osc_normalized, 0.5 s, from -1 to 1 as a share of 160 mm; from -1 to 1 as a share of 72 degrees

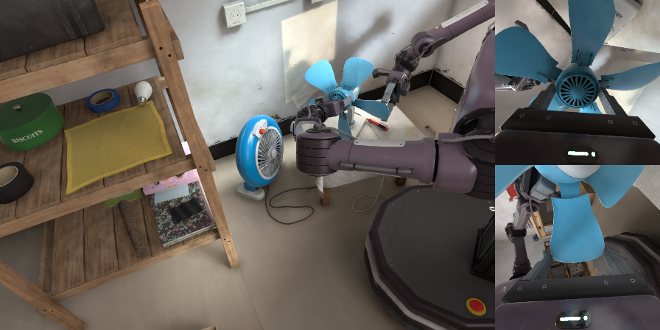R 334 -227 537, 2 94 -34, -4 -34 -94, 98. L 496 -204 540, -11 -96 -27, 90 2 -43, 85. Base. Camera 166 764 1285, 44 -54 -71, -84 -52 -13

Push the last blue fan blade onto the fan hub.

[0.110, -0.021, -0.004, 0.000, 0.000, 0.000, -0.62, -0.043, -0.008, 0.000, 0.000, 0.000, 0.000, -0.38, 0.000, 0.000, 0.000]
